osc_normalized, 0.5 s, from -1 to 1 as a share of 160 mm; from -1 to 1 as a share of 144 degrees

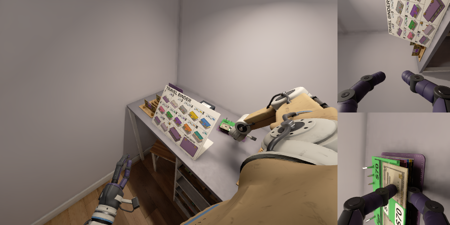R 209 -772 44, 12 -76 -64, -13 63 -77, 0, tips 0 -3 143, 0 10 147. L 371 -105 230, 66 -75 0, 0 0 -100, 24, tips 0 20 146, 0 -20 147. Base. Head -40 39. Camera 79 -59 669, 59 -50 -63, -65 -76 0

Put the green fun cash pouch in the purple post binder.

[0.007, -0.030, 0.033, 0.000, 0.000, 0.000, 0.84, 0.000, -0.198, 0.092, 0.000, 0.302, 0.190, 0.000, 0.000, 0.000, 0.000, 0.000, 0.000, 0.62, 0.000, 0.000, 0.000, 0.000, 0.000, 0.000, 0.000, 0.000, 0.000, 0.000, 0.000]
